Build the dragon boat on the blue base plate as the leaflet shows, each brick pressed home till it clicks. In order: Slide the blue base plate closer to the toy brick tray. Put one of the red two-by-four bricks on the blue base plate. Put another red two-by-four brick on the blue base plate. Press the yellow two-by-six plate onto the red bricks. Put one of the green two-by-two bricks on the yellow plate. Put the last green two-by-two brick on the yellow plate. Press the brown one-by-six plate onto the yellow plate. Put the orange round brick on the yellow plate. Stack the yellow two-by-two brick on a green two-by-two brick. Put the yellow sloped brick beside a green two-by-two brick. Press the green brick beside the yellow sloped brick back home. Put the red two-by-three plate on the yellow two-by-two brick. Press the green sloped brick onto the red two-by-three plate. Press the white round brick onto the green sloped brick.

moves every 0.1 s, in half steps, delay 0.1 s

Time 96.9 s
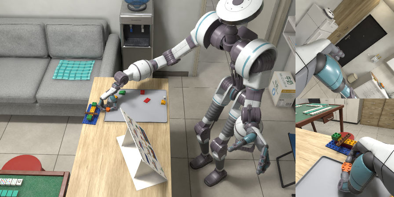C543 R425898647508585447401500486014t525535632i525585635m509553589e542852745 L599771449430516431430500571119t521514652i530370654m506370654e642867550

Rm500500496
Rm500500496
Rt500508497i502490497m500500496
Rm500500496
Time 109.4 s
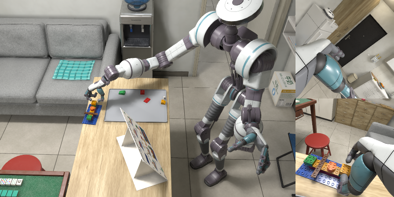C543 R406880655494595470401499516023t524528633i525588635m509554592e529850735 L599771449430516431430500571119t521514652i530370654m506370654e642867550

R604490524496502500500m500500501e570516562
R605494523496502500500
R607500522495500498500
R606502520495500498500
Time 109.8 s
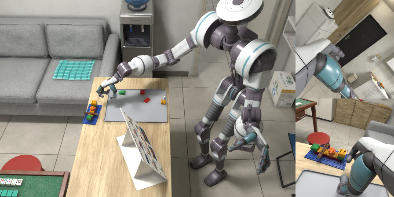C543 R429878660493594467402498517025t524526633i525590635m509554593e546853748 L599771449430516431430500571119t521514652i530370654m506370654e643867550

R607502522495502498500
R607502522495502498500
R607502522495502498500
R608504524495500498500e593496546
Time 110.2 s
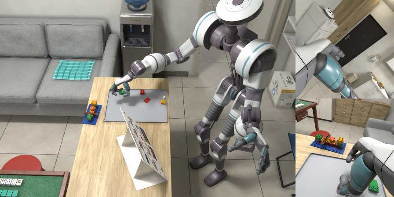C543 R449878664492593463402499519025t524526633i525590635m509554593e561855756 L599771449430516431430500571119t521514652i530370654m506370654e643867550

R608504524496500500500e597492546
R607502522496502500500e602490538
R607502522495502498500
R607502522495500498500
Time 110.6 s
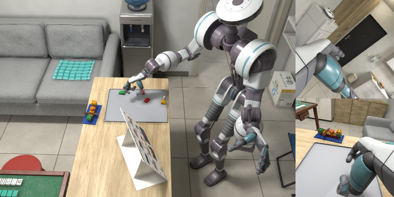C543 R475878670491591460402499520025t524526633i525590635m509554593e588853766 L599770449430516431430500571119t521514652i530370654m506370654e643867550

R607504522495502498500
R605502523496502500500
R607502522496500500500e621462523
R606508520496502500500e623454518
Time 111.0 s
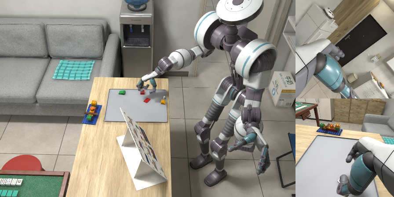C543 R499879675490589456402499521025t524526633i525590635m509554593e615847771 L599771449430516431430500571119t521514652i530370654m506370654e643867550

R604514517496502500500
R597526507496500500500
R586540499496500500500
R556544490
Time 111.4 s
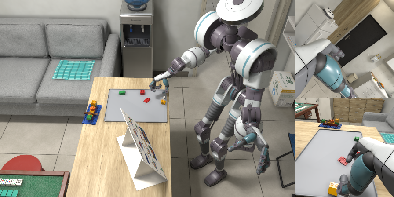C543 R520884677489588454403499522025t524526633i525590635m509554593e642838770 L599771449430516431430500571119t521514652i530370654m506370654e643867550

R525542482
R503530485499500498500
hold
hold
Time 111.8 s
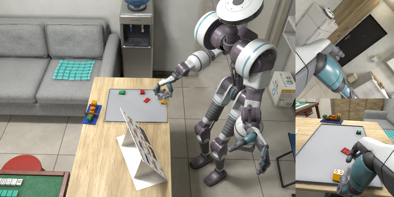C543 R523890674489588453403500523025t524526633i525590635m509554593e646839765 L599771449430516431430500571119t521514652i530370654m506370654e643867550

R501500502
hold
R498508496
R495518491
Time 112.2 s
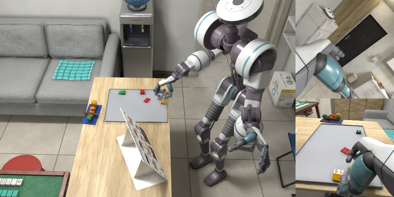C543 R523891674489588453403500523025t524526633i525590635m509554593e646840765 L599771449430516431430500571119t521514652i530370654m506370654e643867550

R496524488
R496526488e498514488
R494524489e491514491
R489520488
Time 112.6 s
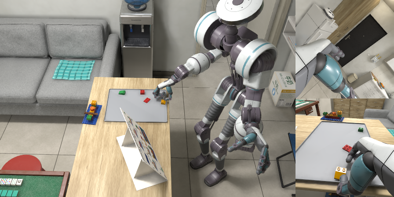C543 R522896671489588453403500523025t524526633i525590635m509554593e645843762 L599771449430516431430500571119t521514652i530370654m506370654e642867550

R481514490
R476506493
R472500495
R472500495
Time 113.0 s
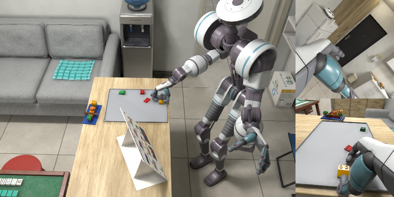C543 R517898669489588453403500523025t524526633i525590635m509554593e640847761 L599771449430516431430500571119t521514652i530370654m506370654e642867550

R472500495
R472500495
R474498494
R477500494
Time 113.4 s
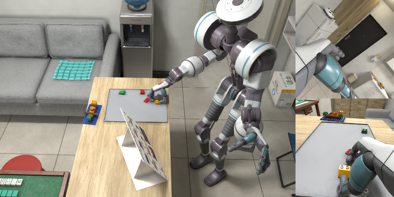C543 R511898668489588453403500522025t524526633i525590635m509554593e634850760 L599771449430516431430500571119t521514652i530370654m506370654e642867550

R485500497
hold
R500500500
R500500500
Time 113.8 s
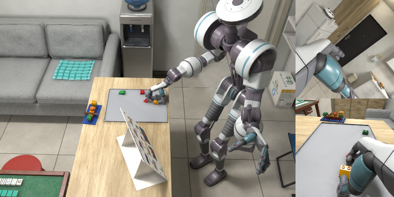C543 R509898668489588453403500522025t524526633i525590635m509554593e632852759 L599771449430516431430500571119t521514652i530370654m506370654e642867550

Re496498505
Re484490520
Re468482538
Re456476549
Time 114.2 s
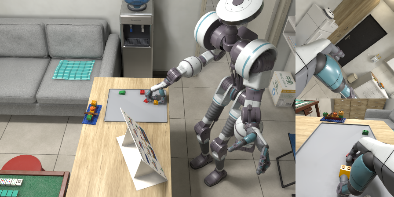C543 R508898667489588453403500523025t524526633i525590635m509554593e628850764 L599771449430516431430500571119t521514652i530370654m506370654e642867550

Re452474551
Re449474548
R500500500e448472546
Re446470543
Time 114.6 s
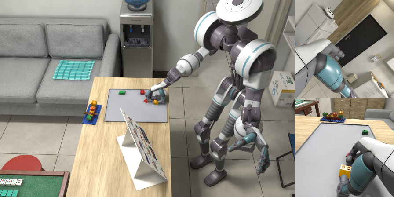C543 R509898667489588453403500523025t524526633i525590635m509554593e618844774 L599771449430516431430500571119t521514652i530370654m506370654e642867550

Re445470541
Re444470539
Re442470536
Re441468534
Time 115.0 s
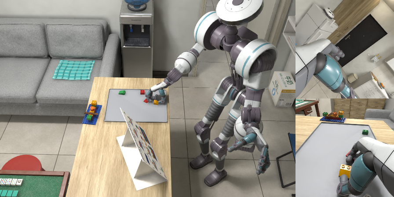C543 R508898667489588453403500523025t524526633i525590635m509554593e606837783 L599771449430516431430500571119t521514652i530370654m506370654e642867550

R503494501e449470527
R505480502502502499500e473480517
R509472500500506500500e504498500
R510478497498518501500e539528475
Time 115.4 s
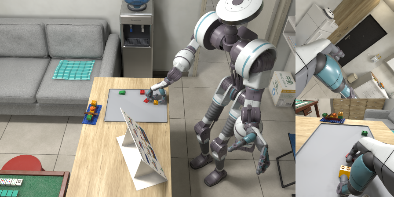C543 R509894668488588453403500525025t524526633i525590635m509554593e600833786 L599771449430516431430500571119t521514652i530370654m506370654e642867550

R512492498498528501500e565550452
R512496496496534502500e575558437
R509496495496536502500
R508498498498536501500
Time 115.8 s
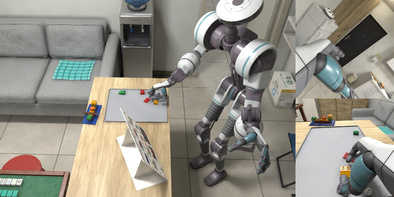C543 R511893667476586455412500547025t524526633i525590635m509554593e615845774 L599771449430516431430500571119t521514652i530370654m506370654e642867550

R508498498499534503500
R509498495497534504500e561544420
R509498495497536504500e556540418
R510498497497536504500e550538415
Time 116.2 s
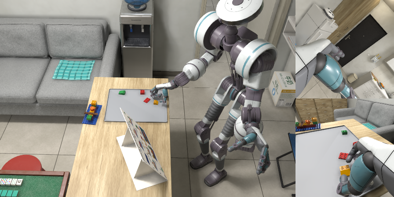C543 R513892667464585461427500569025t524526633i525590635m509554593e629855757 L599771449430516431430500571119t521514652i530370654m506370654e642867550

R509500495499536503500e539536420
R509500495499536503500e513532436
R507498496499536503500e492528452
R507500496499534503500e485526458
